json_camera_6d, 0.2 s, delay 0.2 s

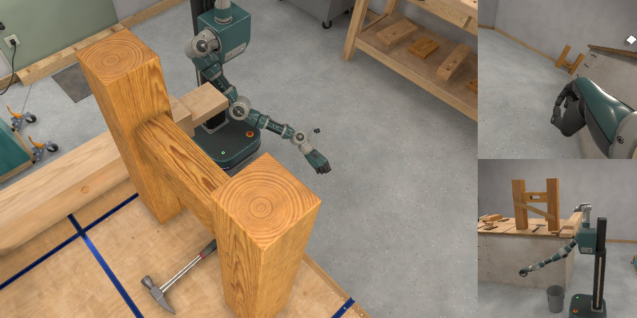R 433 63 1952, 40 69 60, 50 38 -78, 0, tips 17 37 107, 19 52 108, 6 43 69, -10 41 61, -21 40 56. Camera 2204, -1 -57 -82
{"arm": {"position": [0.433, 0.063, 1.952], "rotation": [0.768, -0.611, 0.193, 0.498, 0.380, -0.779], "gripper": 0.000, "thumb": [0.017, 0.037, 0.107], "index": [0.019, 0.052, 0.108], "middle": [0.006, 0.043, 0.069], "ring": [-0.010, 0.041, 0.061], "little": [-0.021, 0.040, 0.056]}}

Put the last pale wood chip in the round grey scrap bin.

{"arm": {"position": [0.433, 0.078, 1.975], "rotation": [0.768, -0.611, 0.194, 0.499, 0.379, -0.779], "gripper": 0.001, "thumb": [0.017, 0.038, 0.106], "index": [0.019, 0.051, 0.107], "middle": [0.006, 0.043, 0.069], "ring": [-0.010, 0.040, 0.062], "little": [-0.021, 0.040, 0.055]}}
